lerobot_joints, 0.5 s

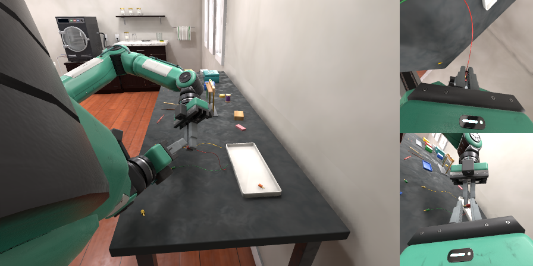R joints 126 8 -127 130 -11 -61 92, 484 137 146, 62 78 -8, 56 -38 74, 19. L joints -61 121 63 111 154 -51 57, 517 152 136, -8 -83 -56, 56 -50 66, 7. Torso joints 496. Camera 479 -327 436, 11 87 -48, 99 -13 -1
{"right_j1.pos": 126.1, "right_j2.pos": 8.0, "right_j3.pos": -127.5, "right_j4.pos": 130.4, "right_j5.pos": -11.2, "right_j6.pos": -61.3, "right_j7.pos": 92.1, "right_grip.pos": 17, "left_j1.pos": -61.3, "left_j2.pos": 121.2, "left_j3.pos": 62.8, "left_j4.pos": 111.1, "left_j5.pos": 154.5, "left_j6.pos": -51.4, "left_j7.pos": 57.4, "left_grip.pos": 6, "t1.pos": 496.0}

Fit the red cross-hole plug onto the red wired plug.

{"right_j1.pos": 125.3, "right_j2.pos": 8.3, "right_j3.pos": -127.5, "right_j4.pos": 130.1, "right_j5.pos": -12.2, "right_j6.pos": -61.1, "right_j7.pos": 91.8, "right_grip.pos": 9, "left_j1.pos": -61.1, "left_j2.pos": 121.2, "left_j3.pos": 62.5, "left_j4.pos": 111.1, "left_j5.pos": 154.0, "left_j6.pos": -51.0, "left_j7.pos": 57.6, "left_grip.pos": 0, "t1.pos": 495.9}
